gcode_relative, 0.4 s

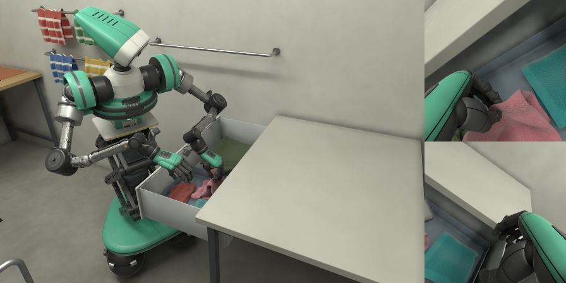R 538 7 237, 15 26 -95, 80 54 27, 60, tips 15 10 125, 21 84 126, 4 84 125, -12 85 121, -28 86 109. L 473 197 101, 1 -3 -100, -83 -56 0, 2, tips 11 -41 123, 21 -57 126, 3 -59 126, -12 -52 122, -28 -52 109. Base. Camera 1454 -457 976, -72 48 -50, 57 82 -4

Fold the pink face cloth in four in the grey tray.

T1 G91 G1 X0.0 Y0.0 Z0.0 A0.0 B0.0 C0.0 S60.0
T2 G91 G1 X2.4 Y1.5 Z-3.2 A0.0 B0.0 C0.0 S0.0
